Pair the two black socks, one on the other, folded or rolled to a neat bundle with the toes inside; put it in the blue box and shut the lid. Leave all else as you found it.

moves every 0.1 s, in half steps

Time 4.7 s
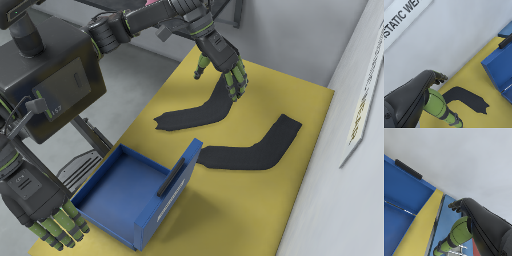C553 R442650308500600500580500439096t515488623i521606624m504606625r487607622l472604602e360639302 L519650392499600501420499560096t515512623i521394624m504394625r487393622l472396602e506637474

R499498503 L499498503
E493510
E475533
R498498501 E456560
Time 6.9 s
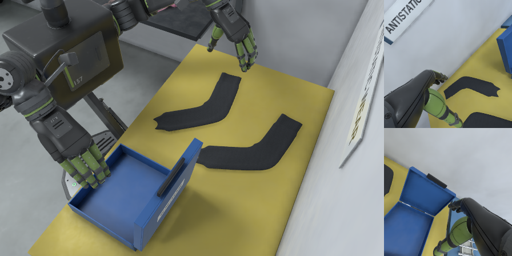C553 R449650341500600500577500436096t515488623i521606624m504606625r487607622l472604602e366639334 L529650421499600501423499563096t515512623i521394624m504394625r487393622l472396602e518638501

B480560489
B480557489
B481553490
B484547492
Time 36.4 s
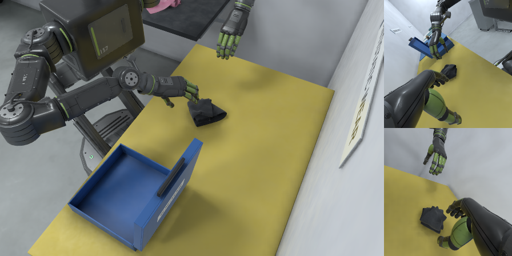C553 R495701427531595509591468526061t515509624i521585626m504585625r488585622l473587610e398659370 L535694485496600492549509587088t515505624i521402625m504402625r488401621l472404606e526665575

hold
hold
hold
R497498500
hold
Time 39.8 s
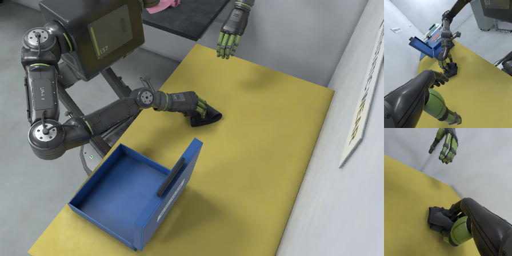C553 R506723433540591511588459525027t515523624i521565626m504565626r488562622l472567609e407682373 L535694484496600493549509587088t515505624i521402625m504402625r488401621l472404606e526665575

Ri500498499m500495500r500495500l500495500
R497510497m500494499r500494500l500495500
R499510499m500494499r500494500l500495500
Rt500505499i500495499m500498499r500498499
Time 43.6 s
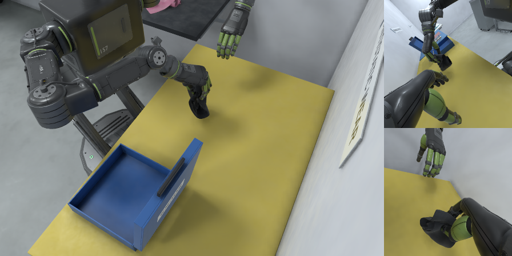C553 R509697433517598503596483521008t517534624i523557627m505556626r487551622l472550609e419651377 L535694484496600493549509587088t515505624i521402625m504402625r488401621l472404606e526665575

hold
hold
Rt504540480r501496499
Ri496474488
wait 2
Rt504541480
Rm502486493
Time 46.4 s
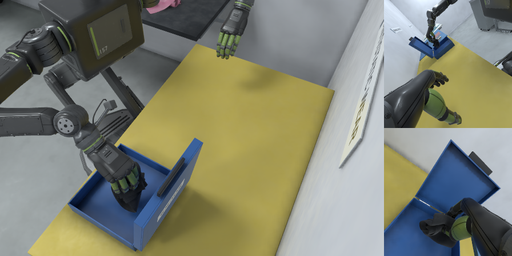C553 R462700350516598488579481441008t512533625i522555626m506556627r487549622l472549609e359659374 L534694484496600493549509587088t515505624i521402625m504402625r488401621l472404606e526665575

R503572494494512494500
R486566509494508492500i497476489
R470558518493506490500
R462550524493506490500
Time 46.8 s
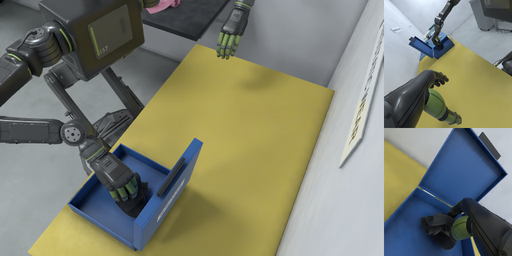C553 R459714352520596483574474438008t512533625i521555627m506556627r487549623l472549609e356664375 L534694484496600493549509587088t515505624i521402625m504402625r488401621l472404606e526665575

R460544526494506492500
R459538524496504496500
R466528520497502497500t507538482i498478490m498487493r501495497l500501500
R482516510t505521492i499493496m498498497r500507500l498510501
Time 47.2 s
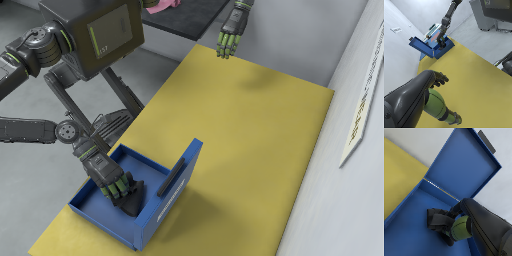C553 R452720357524595479571468438009t512533625i521556627m504557627r487550623l472550609e348667379 L534694484496600492549509587088t515505624i521402625m504402625r488401621l472404606e526665575

Rt503497499i500512500m498511499r500518500l497520501
Rt503487500i500516499m500512499r500520500l500521500
Rt503485500i500516498m500514499r501515499
Rt502486500i499512498m500512499r501510499l501508499
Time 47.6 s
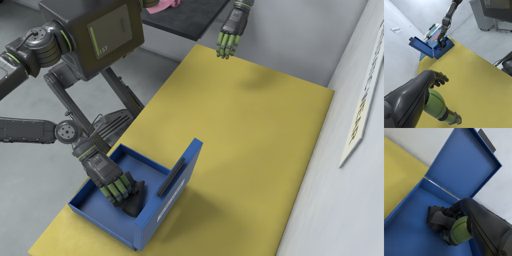C553 R451721357524595480571469437035t515522625i521572625m504571625r488570622l472571610e348667379 L534694484496600493549509587088t515505624i521402625m504402625r488401621l472404606e526665575

Rt501491499i499508498m500510499r500505499l501505499
Rt500497499r500502500
Rt499502500i500502500
Rt499504501i500500501m500498501
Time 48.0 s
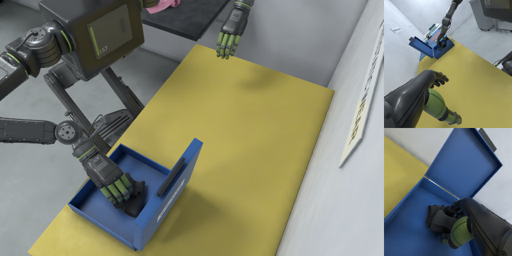C553 R451721357523595480571469437046t516518624i521578624m504578624r488574622l472575609e348667379 L534694484496600493549509587088t515505624i521402625m504402625r488401621l472404606e526665575

Ri500499501m500496501
Ri500498501m500495501
Rt500502500i501497501
Rm500497500
Ri501498501
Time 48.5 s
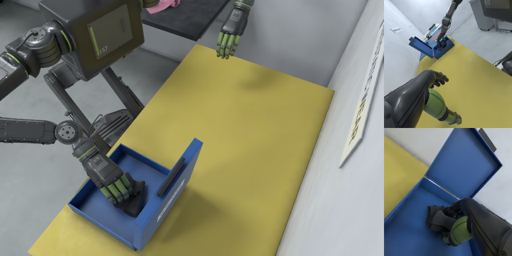C553 R452721357523595480571469437039t515520625i521574625m504574625r488574622l472575609e348667379 L534694484496600493549509587088t515505624i521402625m504402625r488401621l472404606e526665575

R501502499i500498500
hold
hold
hold
R497456503t499493499i500508500m500507500r500507500l501506500
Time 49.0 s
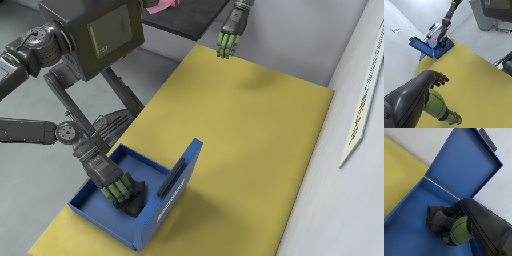C553 R452721356523595480571469437037t515521625i521573625m504573625r488574622l472575609e348667379 L534694484496600493549509587088t515505624i521402625m504402625r488401621l472404606e526665575

R496412504i500507500m500506500r500506500l500506500
R500396503t499486500i500513500m500513500r500512500l501510501
R507398499501498501500t500491500r500509500
R518400490503496506500i500506500e523474489
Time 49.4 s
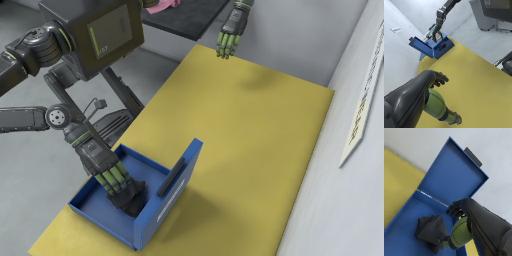C553 R452701356523595480571469437061t514509624i521585626m504585626r488585622l473586610e347664380 L534694484496600493549509587088t515505624i521402625m504402625r488401621l472404606e526665575

R525404483504496507500l500503499e538468482
R534406477506496508500e551466477
R540406474507496510500e559458477
R541406473506494508500
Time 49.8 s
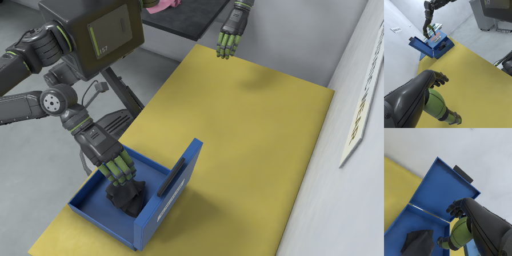C553 R459681352517597485575477438065t515507624i521587626m504587625r488587622l473589609e358656375 L534694484496600493549509587088t515505624i521402625m504402625r488401621l472404606e526665575

R541406473507494507500
R540408474507496507500
R540408474506496508500
R541410473506496508500
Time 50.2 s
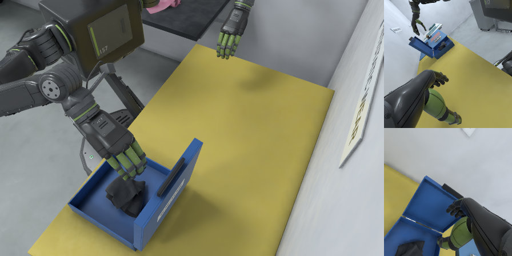C553 R468661345512599491579485440065t515507624i521587626m504587625r488587622l473589609e374646372 L534694484496600493549509587088t515505624i521402625m504402625r488401621l472404606e526665575

R545416472504496507500
R552436465503496506500
R562458457
R572482450500500500500
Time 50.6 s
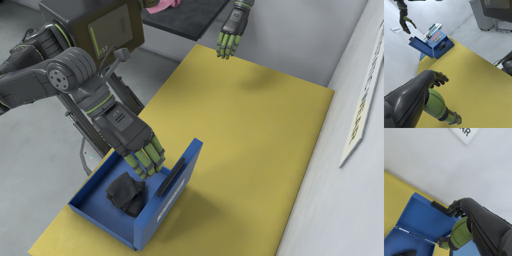C553 R480647338507600495581491442065t515507624i521587626m504587625r488587622l473589609e393637374 L535694484496600493549509587088t515505624i521402625m504402625r488401621l472404606e526665575

R573496446
R545502463
R513500487
hold
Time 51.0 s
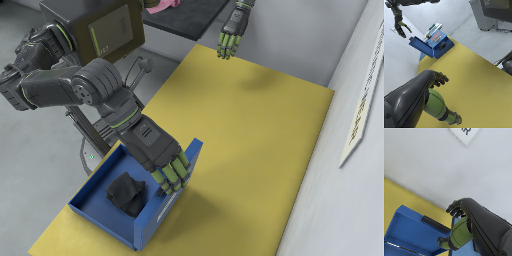C553 R491647330507600495581492442065t515507624i521587626m504587625r488587622l473589609e408635378 L535694484495600493549509587088t515505624i521402625m504402625r488401621l472404606e526665575

hold
hold
R499500499500500500500
R499520499
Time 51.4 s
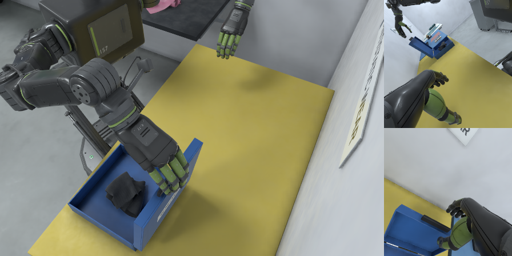C553 R490647330507600495581491442065t515507624i521587626m504587625r488587622l473589609e407635377 L535694484496600493549509587088t515505624i521402625m504402625r488401621l472404606e526665575

R496554501500498500500
R484566507499496499500
R469550517499496496500
R446528531497492492500
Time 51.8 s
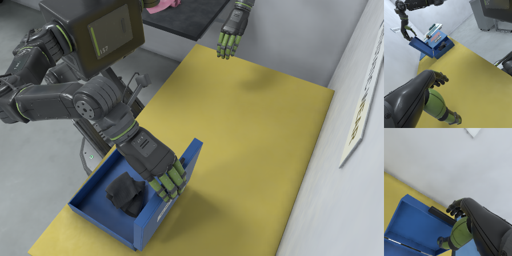C553 R487659332508599494582490444065t515507624i521587626m504587625r488587622l473589609e398642373 L535694484495600493549509587088t515505624i521402625m504402625r488401621l472404606e526665575

R424512545496488490500e388522487
R410510557494486489500e381528495
R408518558494486489500i500499500e380538504
R410526554496486487500m500499500
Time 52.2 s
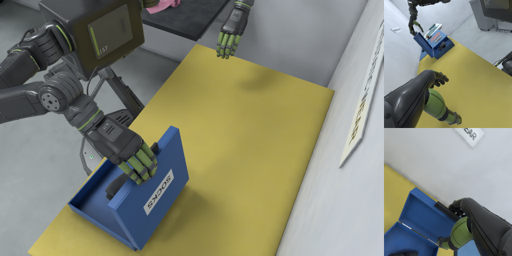C553 R470662343518598489586479453065t515507624i521587626m504587625r488587622l473589609e372649372 L534694484496600492549509587088t515505624i521402625m504402625r488401621l472404606e526665575

R414534552494486486500
R417544552494484486500t500496500i500503500m500503500r500503500l500502499
R422554550494484483500
R428564544496486482500t500493500i500506500m500507500r500506500l500505498
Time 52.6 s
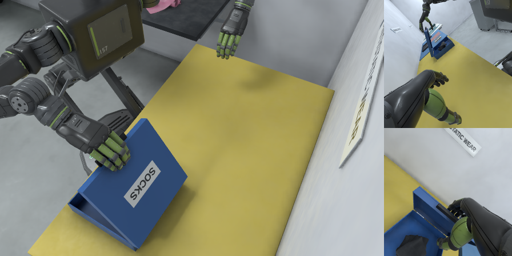C553 R453672355531594487587467464070t515505624i521589626m504589625r488590622l473591608e347660380 L534694484496600493549509587088t515505624i521402625m504402625r488401621l472404606e526665575

R435574540494486483500l500505499
R453560530496490487500
R479528513
hold
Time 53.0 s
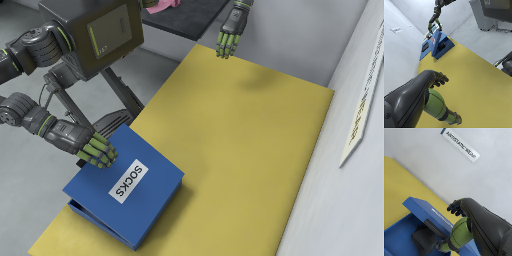C553 R443683361540590486586457471079t515499624i521593626m504594625r488594622l473594607e332666391 L534694484496600492549509587088t515505624i521402625m504402625r488401621l472404606e526665575

Re500488500 Le500502500
Rt500501501
R501500499501500499500
hold
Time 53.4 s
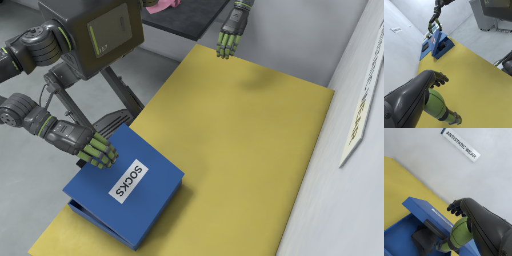C553 R443683361540591486586458471081t515498624i521593626m504594625r488594622l473594608e332664391 L534694484496600493549509587088t515505624i521402625m504402625r488401621l472404606e526665575

Rt500503501
hold
Rt500503500
R500500500t500501500i500503500m500503500r500504500l499504498
R494512503t501500500
R490526507500498497500t500499500i500503500
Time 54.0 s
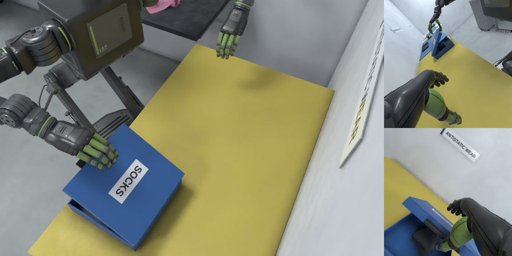C553 R443684361540591487586458471083t515498625i521596626m504596625r488597622l473594607e331664392 L534694484496600493549509587088t515505624i521402625m504402625r488401621l472404606e526665575

R487534510499498496500
R486536511499498496500
R486536509499500496500t500499500i500501500m500502500r500501500l499505498e487392530 Le501500501
R487534507499500496500i500502500r500502500e500364525
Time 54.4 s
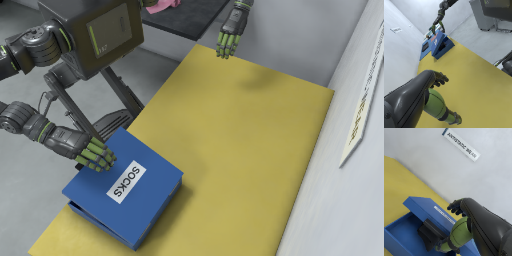C553 R440691363543589486584454471086t515497624i521597626m504597625r488598622l473595607e326663397 L534694484496600493549509587088t515505624i521402625m504402625r488401621l472404606e526665575

R492538508t500498500e513350518 Le499494501
R493538510497498497500t499499500e535330513
R496540513496494499500e557326503
R503544520497490500500e554372491
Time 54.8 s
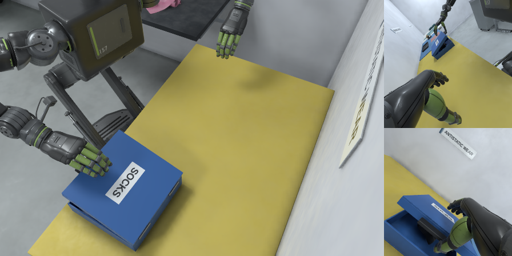C553 R436696362545588484583452470090t515494624i521599626m504598625r488599622l472599605e326646401 L534694484496600493549509587088t515505624i521402625m504402625r488401621l472404606e526664575

R506548523499488499500t499502501e532448484
R504548516500492497500e494538486
R499538507e475578494
R499536504500498497500t501506501e482570496
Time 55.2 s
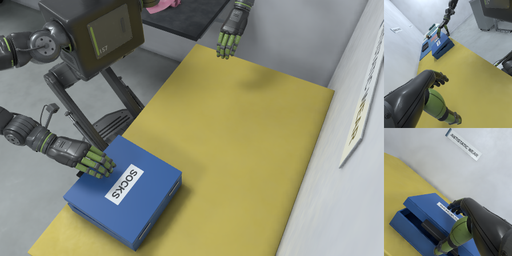C553 R436705366547587486584451475093t514491624i521599626m504599625r488599622l472599605e328647399 L534694484496600493549509587088t515505624i521402625m504402625r488401621l472404606e526664575

R501538501t501507501e489556494
R504538501t502507501e496548493
R504536501t502507501e497542494
R503526500499500501500e497532497
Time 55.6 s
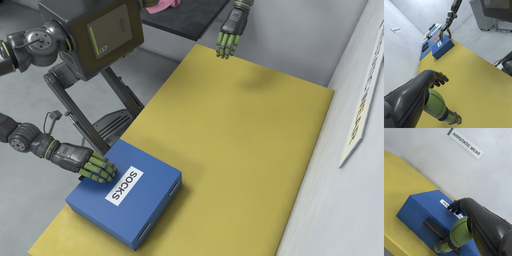C553 R436713366548587486583450476088t515496624i521599626m504599625r488599622l472599605e326657398 L534694484496600493549509587088t515505624i521402625m504402625r488401621l472404606e526664575

R501514499e500512497
R501504499500500500500e503500497
Re501502499
Rt499501500i500499500
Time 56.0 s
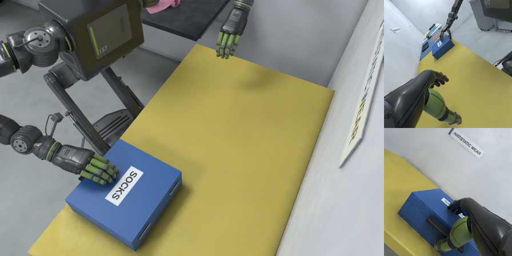C553 R437714366548586486583450476087t516498625i521599625m504599625r488599622l472599605e326659398 L534694484496600493549509587088t515505624i521402625m504402625r488401621l472404606e526664575

Rt499500500
Ri499499500
R487502507t499499500m501499500
R463504520t499499500i499498500
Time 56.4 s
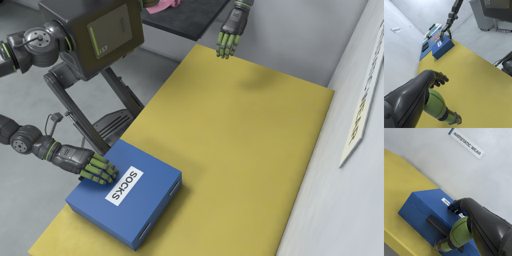C553 R436714367548586486583450476087t515497625i521599625m504600625r488599622l472599605e326658399 L534694484496600493549509587088t515505624i521402625m504402625r488401621l472404606e526664575

R449494526t499498500i500498500
R452474526t500498500m500497500
R463448517500500500500
R475426511i500501500m499500500
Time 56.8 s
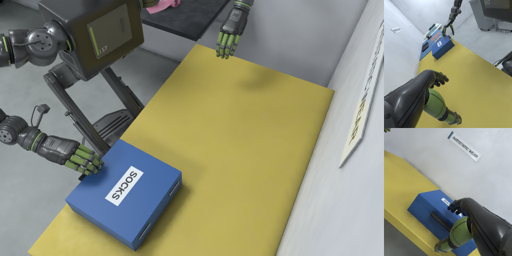C553 R426709372548586486583450476088t515495625i521597625m504598625r488599622l472599605e322644408 L534694484496600493549509587088t515505624i521402625m504402625r488401621l472404606e526664575

R480414509
R480410506
R486430506
R494468503
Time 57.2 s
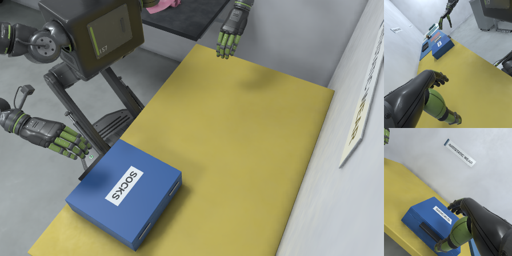C553 R422691374547587486584451477089t515495625i521599625m504598625r488599622l472599605e328621420 L534694484496600493549509587088t515505624i521402625m504402625r488401621l472404606e526664575

R499494499
R499500496
hold
hold
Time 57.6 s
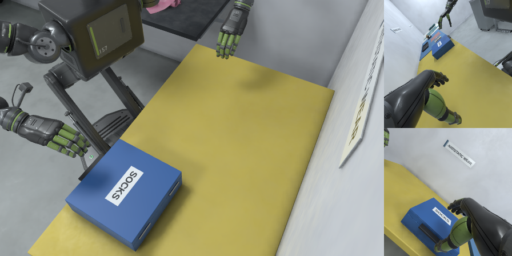C553 R421690374548587486583450476089t515495625i521599625m504598625r488599622l472599605e328620421 L534694484496600493549509587088t515505624i521402625m504402625r488401621l472404606e526664575

hold
hold
hold
hold
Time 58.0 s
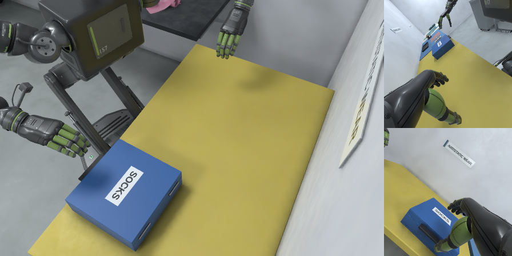C553 R421690374548587486583450476089t515495625i521599625m504598625r488599622l472599605e328620421 L534694484496600493549509587088t515505624i521402625m504402625r488401621l472404606e526664575

hold
hold
hold
hold
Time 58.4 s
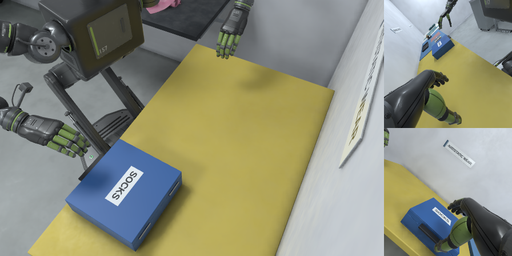C553 R421690374548587486583450476089t515495625i521599625m504598625r488599622l472599605e328620421 L534694484496600493549509587088t515505624i521402625m504402625r488401621l472404606e526664575

done
